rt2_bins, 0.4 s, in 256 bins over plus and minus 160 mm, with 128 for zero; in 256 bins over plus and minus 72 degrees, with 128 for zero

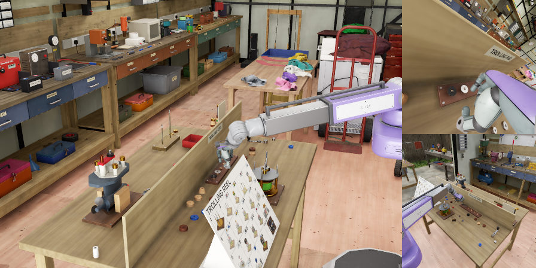R 750 311 84, 0 1 -100, 67 -74 -1, 19, tips 17 21 105, 17 75 105, 7 36 86, -8 31 79, -18 32 71. Base. Camera 218 1976 907, 33 -87 -36, -93 -36 0

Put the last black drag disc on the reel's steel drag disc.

0 151 124 114 128 128 126 203 128 128 128 128 128 128 128 128 128 128 128 128 128 128 128 128 128 128
